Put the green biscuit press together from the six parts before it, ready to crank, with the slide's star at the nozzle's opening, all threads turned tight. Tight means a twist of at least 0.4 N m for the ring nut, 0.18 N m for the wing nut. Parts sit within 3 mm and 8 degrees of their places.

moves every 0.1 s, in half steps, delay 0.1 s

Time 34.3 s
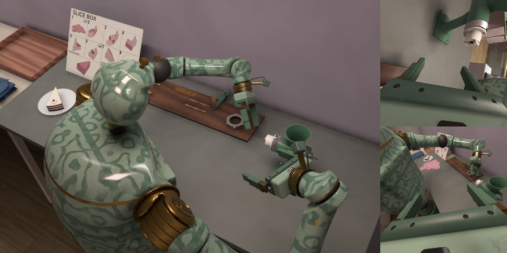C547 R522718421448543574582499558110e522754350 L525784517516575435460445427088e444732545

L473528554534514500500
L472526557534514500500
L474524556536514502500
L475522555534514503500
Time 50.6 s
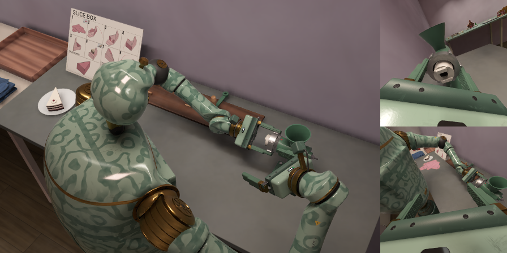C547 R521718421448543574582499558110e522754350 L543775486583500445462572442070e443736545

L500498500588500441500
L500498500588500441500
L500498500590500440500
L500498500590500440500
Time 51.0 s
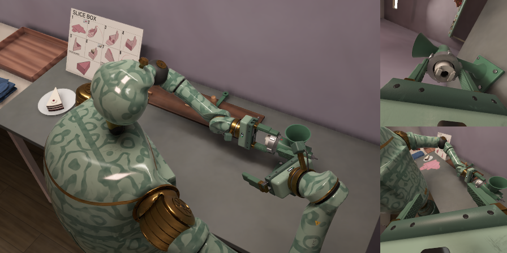C547 R521718421448543574582499558110e522754350 L544775486584500445501600502070e442737545

L500498500590500440500
L500498500588502441500e500500500
L500498500588502441500
L500498500588502441500
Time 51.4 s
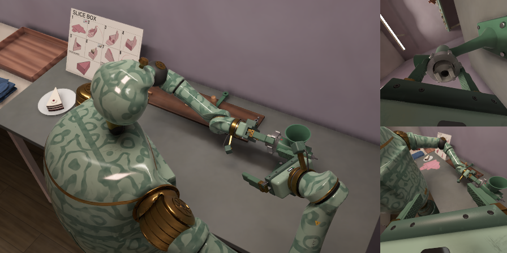C547 R521718421448543574582499558110e522754350 L544775486584500445540568562070e442738545

L500498500590502440500
L500498500590502440500
L500498500588502441500
L498498501588502441500e499502498
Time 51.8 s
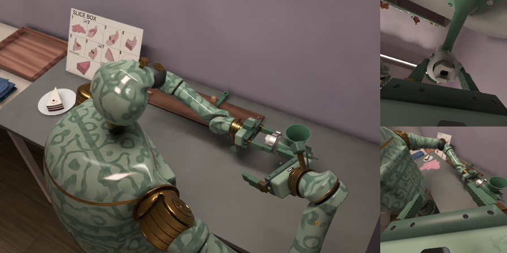C547 R521718421448543574582499558110e522754350 L544775486584500446554495584070e440741545

L500498500590502440500
L500498500588502441500
L500500500590502443500
L498500501590502443500
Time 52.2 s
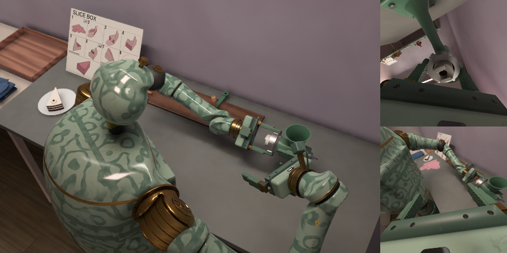C547 R521718421448543574582499558110e521754350 L544774486584499446535424555070e439743544

L498500501590502443500
L498500501591502442500
L498500501590502443500
L498500501590502443500
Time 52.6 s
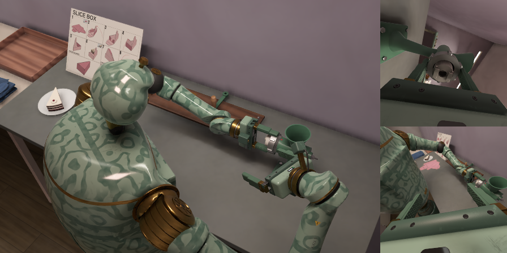C547 R522718421448543574582499558110e521754350 L544774486584499445494400493070e437746543

L498500501590500443500
L498500501591500442500
L498500501591500442500
L498500501590500443500
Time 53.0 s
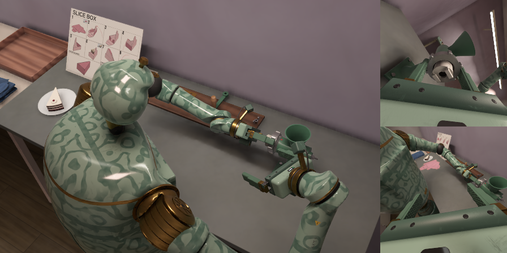C547 R522718421448543574582499558110e521754350 L544774486583500445457437435070e435749542

L498500501588500441500
L498500501588500441500
L498500501590500440500
L498500501590500440500
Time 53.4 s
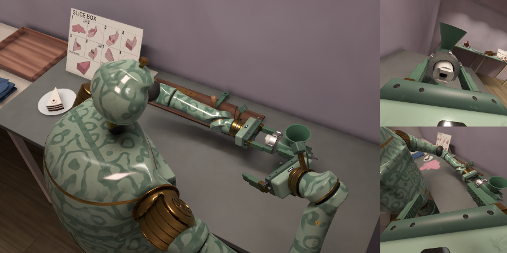C547 R522718421448543574582499558110e521754350 L544774486584500445445512417070e432754541

L498500501582502446500
L498500501550502467500
L498500501518500487500
hold
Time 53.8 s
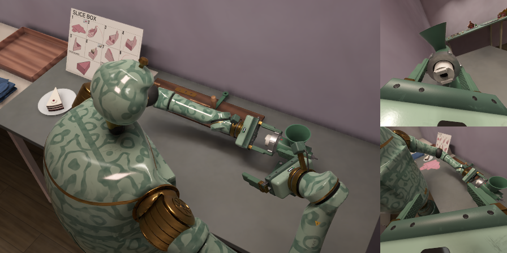C547 R522718421448543574582499558110e521754350 L544774486584500445455556431070e431757539

hold
L498500501498500501520
hold
hold
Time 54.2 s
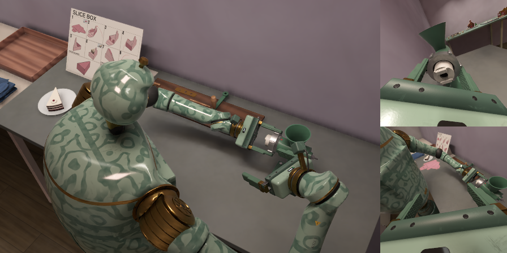C547 R522718421448543574582499558110e521754350 L544774486584500445455556431090e431757539

hold
L499500498495500504500
L499500498465500523500
L499498498431500545500
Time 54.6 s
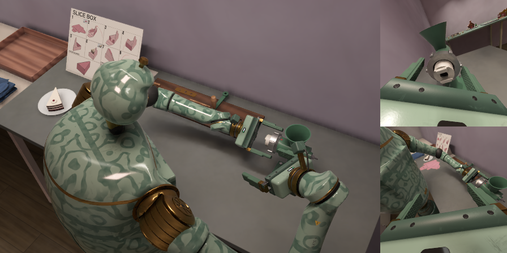C547 R522718421448543574582499558110e521754350 L544775486584500445451545425090e431756539

L500498500415500554500
L500498500412500556500
L498500501413500557500
L497498500413500557500
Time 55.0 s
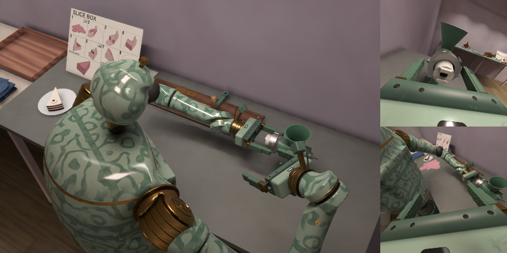C547 R522718421448543574582499558110e521754350 L544775486584500445448470420090e433752541

L499498498413500557500
L500498500412500556500
L500498500412500556500
L500498500413500557500
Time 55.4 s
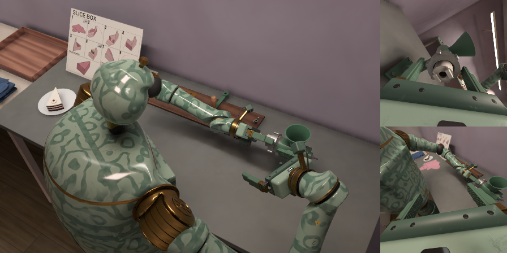C547 R522718421448543574582499558110e521754350 L544774486584499445474411462090e436748543

L500498500413500557500
L499500498413500557500
L499500498412500556500
L500498500414500555500
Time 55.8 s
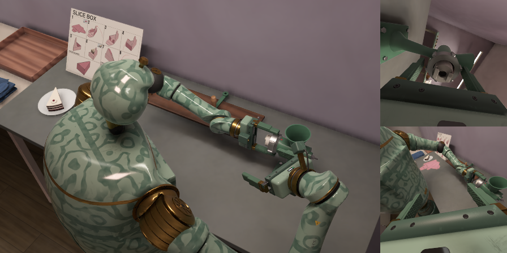C547 R522718421448543574582499558110e521754350 L544775486583500445516405525090e438744544

L498498501415500556500
L500498500413500557500
L499500498413500557500
L499498498412500556500
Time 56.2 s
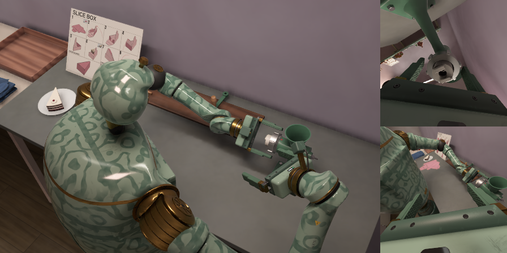C547 R522718421448543574582499558110e521754350 L544774486583500445549453574090e440741544

L498498501412500556500
L498500501413500557500
L500500500413500557500
L499500498413500557500
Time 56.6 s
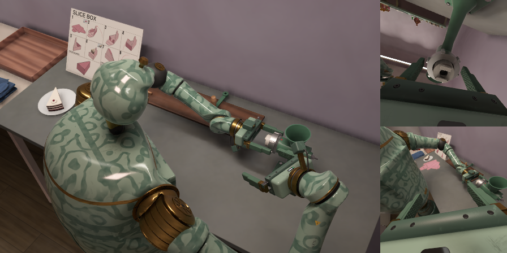C547 R522718421448543574582499558110e521754350 L544775486583500445553529580090e441739544

L500498500413498557500
L500498500413500557500
L498500501412500556500
L498500501412500556500
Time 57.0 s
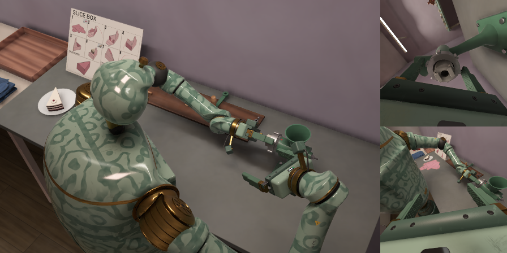C547 R522718421448543574582499558110e521754350 L544774486583499445526588539090e442738544

L499500498413500557500
L499498498413500557500
L499498498413500557500
L500498500413500557500
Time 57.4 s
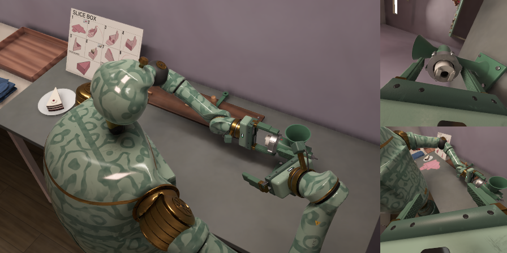C547 R522718421448543574582499558110e521754350 L544775486584500445484596476090e442737544

L500498500412500556500
L498500501419500551500
L498500501448500535500
hold
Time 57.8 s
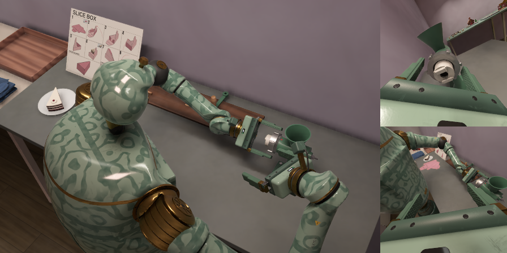C547 R522718421448543574582499558110e521754350 L544775486584499445456559432090e443737544

hold
L499500498500500500460
L499500498500500500460
L499498498500500500460
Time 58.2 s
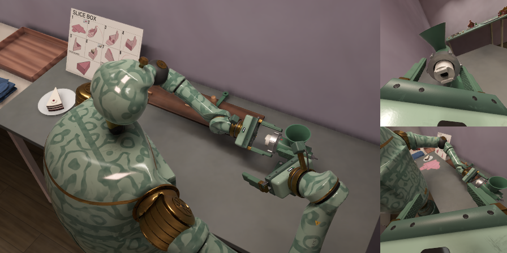C547 R522718421448543574582499558110e521754350 L544775486584500445455557431070e443736545

L500498500502500499490
L500498500506500495490e504494499
L500498500537500476490e504496499
L500498500569500455500
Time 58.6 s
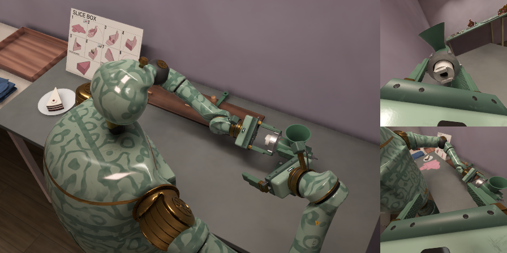C547 R522718421448543574582499558110e521754350 L544775486584500445460568439070e443736544

L500498500584500445500
L500498500587500443500
L500498500588500441500
L500498500587500443500
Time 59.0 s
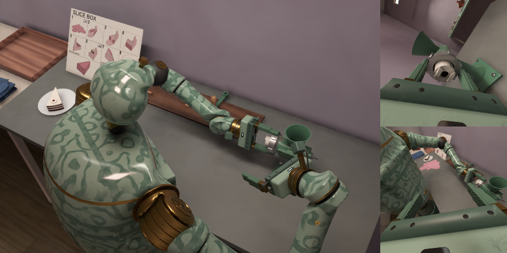C547 R521718421448543574582499558110e521754350 L544775486584500445497600495070e442737544

L500498500587500443500e500500500
L500498500588500441500
L500498500588500441500
L500498500587500443500
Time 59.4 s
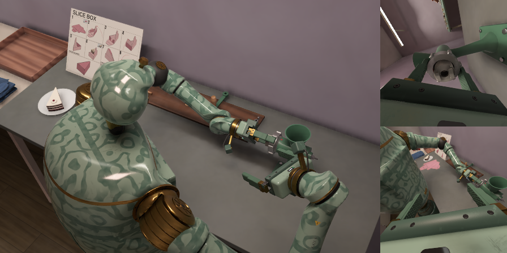C547 R522718421448543574582499558110e521754350 L544774486584500445537575556070e442738544

L500498500587500443500
L500500500588500444500
L500500500588500444500
L500500500588500444500
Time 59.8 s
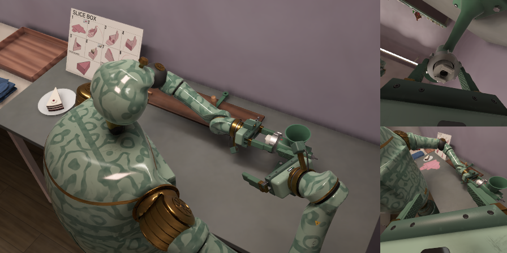C547 R521718421448543574582499558110e521754350 L544774486584499445555506584070e441740544

L500500500588500444500
L500500500588500444500
L500500500588500444500e497504500
L500500500588500444500
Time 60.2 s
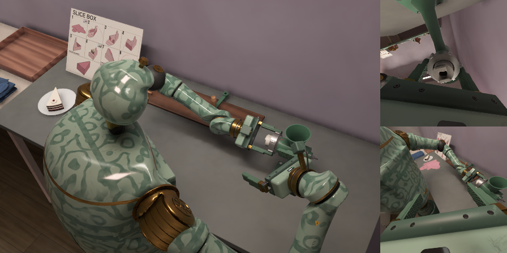C547 R521718421448543574582499558110e521754350 L544774486584499445541434563070e439742544

L500500500588500444500
L500500500588500444500
L500500500588500444500
L500500500590500443500
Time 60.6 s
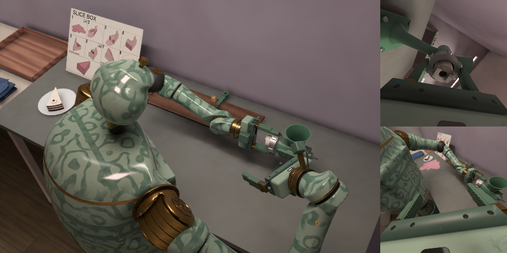C547 R521718421448543574582499558110e521754350 L544774486584499445503400506070e438745544

L500500500588500444500
L500500500588500444500
L500500500588500444500
L500500500586500445500
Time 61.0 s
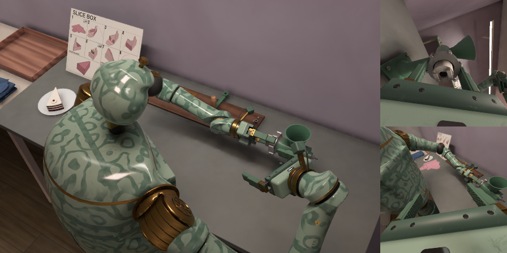C547 R521718421448543574582499558110e521754350 L544774486584499445463425445070e436748543

L500500500588500444500
L500500500587500443500
L500500500587500443500
L500500500587500443500
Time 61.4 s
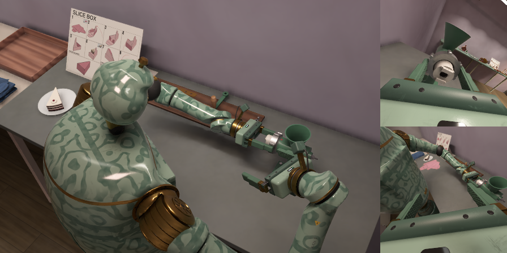C547 R521718421448543574582499558110e521754350 L544774486584500445445494417070e433753541

L500500500585500444500
L500500500580500447500
L498500501550500467500
L498500501518500487500
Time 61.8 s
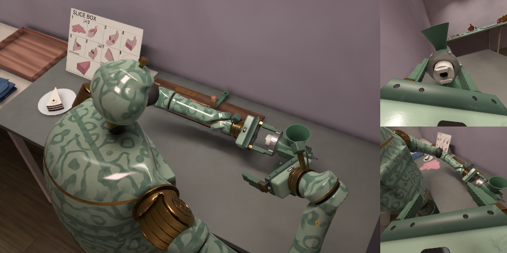C547 R521718421448543574582499558110e521754350 L544774486584500445454555430070e431757539

hold
hold
L498500501498500501520
hold
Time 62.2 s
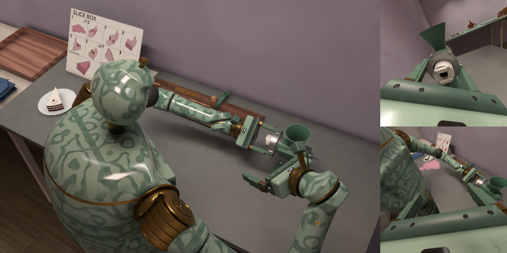C547 R522718421448543574582499558110e521754350 L544774486584499445455557431079e431757539

hold
hold
L499498498494500505500
L499498498465500523500
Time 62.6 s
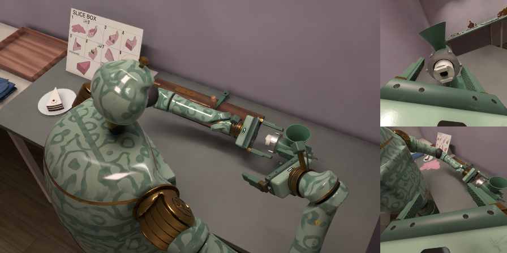C547 R522718421448543574582499558110e521754350 L544775486584500445454554430090e431757539

L500498500433500543500
L500498500418500554500
L500498500416500555500
L499500498416500555500
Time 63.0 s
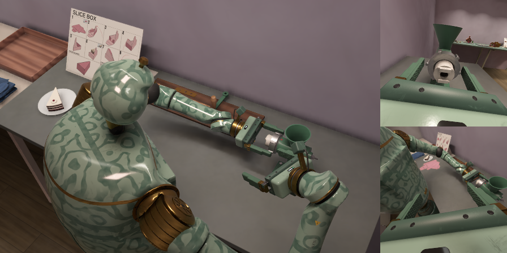C547 R522718421448543574582499558110e521754350 L544774486584500445445490417090e433753541

L500500500416500555500
L500498500415500554500
L500498500415500554500
L499498498416500555500
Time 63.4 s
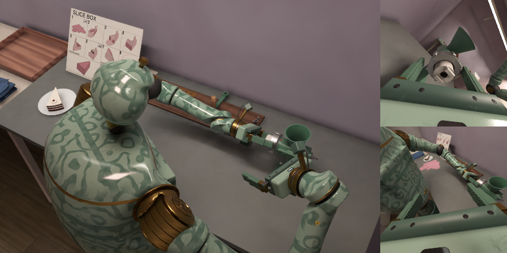C547 R522718421448543574582499558110e521754350 L544775486584499445463425445090e435749542

L499498498416500555500
L498500501416500555500
L498498501416500555500
L500498500416500555500
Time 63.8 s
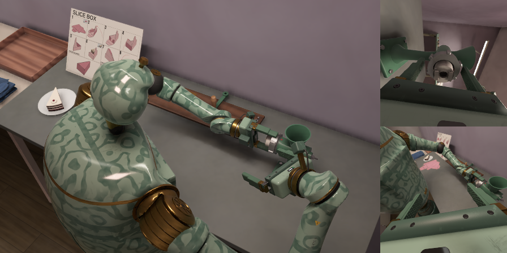C547 R522718421448543574582499558110e521754350 L544774486584500445502400503090e437745544

L499500498415500554500
L499500498417500552500
L500498500416500555500
L500498500415500556500
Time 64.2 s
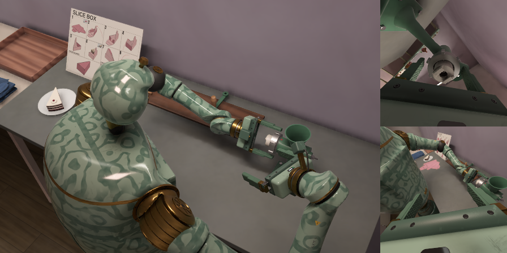C547 R522718421448543574582499558110e521754350 L544774486583500445539430559090e440742544

L499498498415500556500
L498500501416500555500
L498500501415500554500
L500498500415498554500
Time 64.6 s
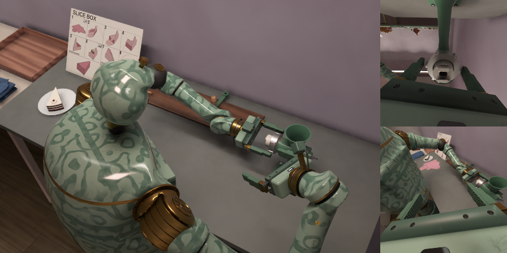C547 R522718421448543574582499558110e521754350 L544775486583499445555498583090e441740544

L500498500421500552500
L499500498452500532500
L500500500482500513500
hold
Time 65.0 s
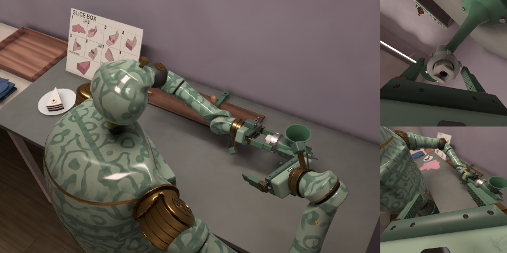C547 R522718421448543574582499558110e521754350 L544775486584500445550543575090e442739544

L498498501502500499460
L497498500502500499460
L499498498500500500460
L500500500500500500490
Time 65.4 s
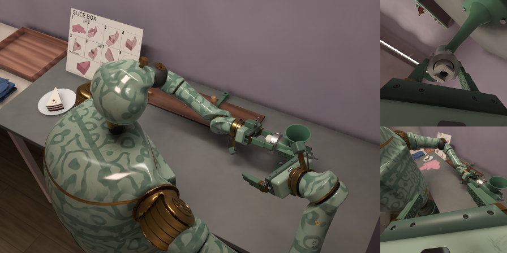C547 R522718421448543574582499558110e521754350 L544774486583500445550542576070e441739544

L500500500506500495490
L500500500535500477490
L500500500566500458500
L500500500580500447500
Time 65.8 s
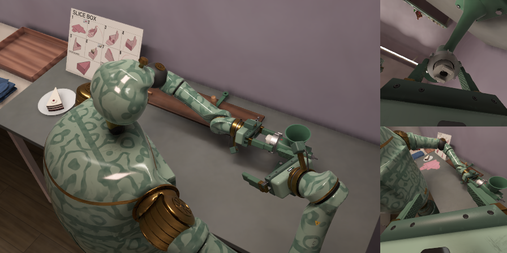C547 R521718421448543574582499558110e521754350 L544774486584500445554514583070e441740544

L500500500584500445500
L500500500582500446500
L500500500582500446500e497506500
L500500500584500445500
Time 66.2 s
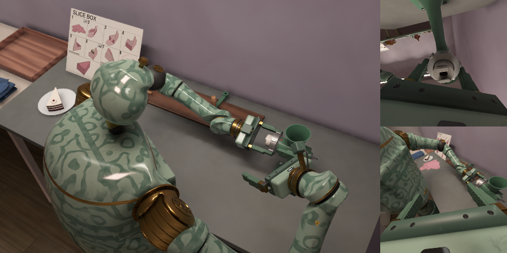C547 R521718421448543574582499558110e521754350 L544774485584500445545443569070e440742544

L500500500582500446500
L501500502582500446500
L501500502577500450500
L501500502550500467500
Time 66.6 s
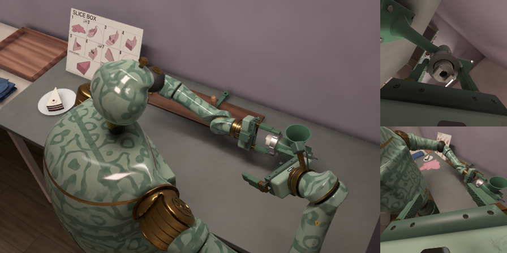C547 R521718421448543574582499558110e521754350 L544774485584500445513403520070e438744544

hold
hold
hold
L501500502535500477500
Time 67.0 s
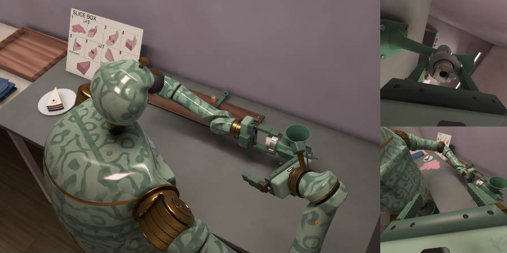C547 R521718421448543574582499558110e521754350 L544774485584500445508401512070e438745544

L501500502566500458500
L501500502548500468500
L500500500519500486500
hold
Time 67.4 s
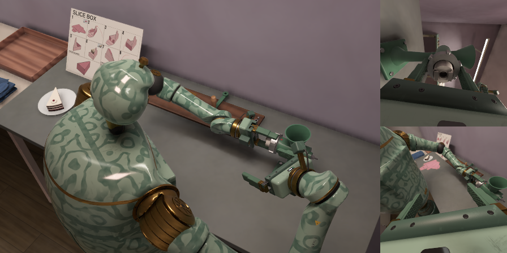C547 R522718421448543574582499558110e522754350 L544774486584499445488402483071e437747543

hold
L499500498505500496518
hold
hold
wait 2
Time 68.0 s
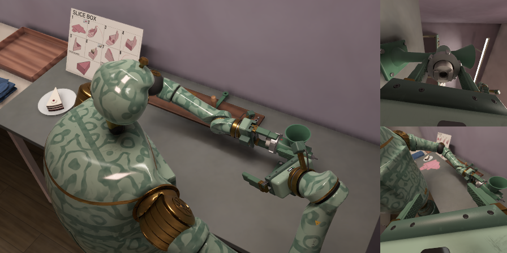C547 R522718421448543574582499558110e522754350 L544774486584499445488402483070e437747543

hold
L500498500
hold
hold
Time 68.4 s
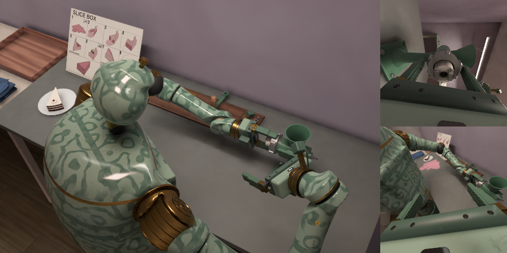C547 R522718421448543574582499558110e521754350 L545774486584499445487403481089e437747543

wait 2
L486498508
L473498517
L463500524
L459500525
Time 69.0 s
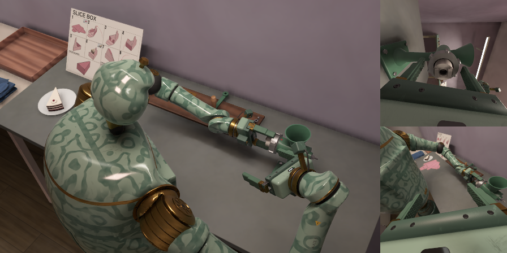C547 R522718421448543574582499558110e521754350 L541774488584499445487403481089e432746546

L463498524496500508500
L472498523489498515460
L480498520482496523460
L486498518478496528469
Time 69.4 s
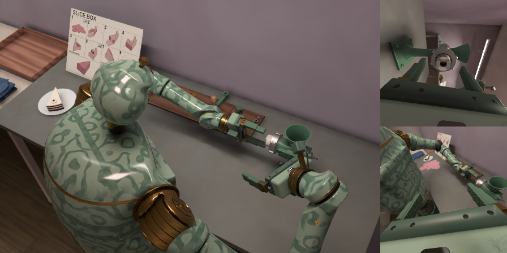C547 R522718421448543574582499558110e521754350 L534775493584503446495401486053e426743550

L492498516478496531500
L492498513477494529500
L492498516477492529500
L490498517477492529500
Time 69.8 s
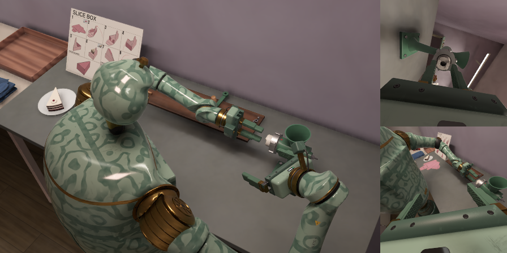C547 R522718421448543574582499558110e521754350 L532774497585513449517402504037e424738553

L490498517477492529500
L493496517477490529500
L491498519477488529500
L491496521477488529500
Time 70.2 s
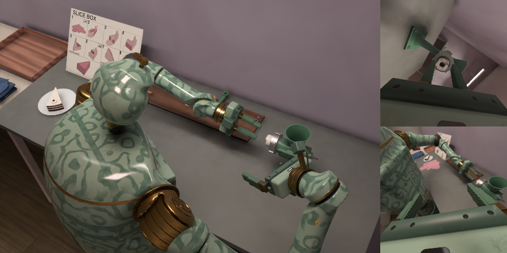C547 R522718421448543574582499558110e521754350 L530774501584523451537410523037e421734555

L491496521477488529500
L491496521478488528500
L491498521477486526500
L489498523477486526500
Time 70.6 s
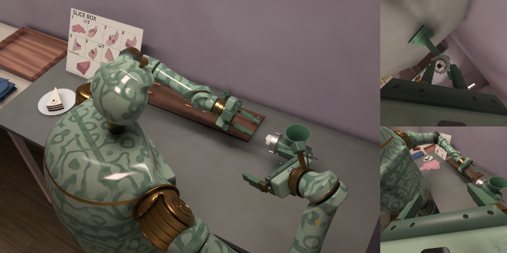C547 R522718421448543574582499558110e521754350 L528773506583533454552426542037e419729557

L489498525477484526500e484494504
L489496525477484526500e481498504
L489498525477484526500e484496504
L490498527479484525500
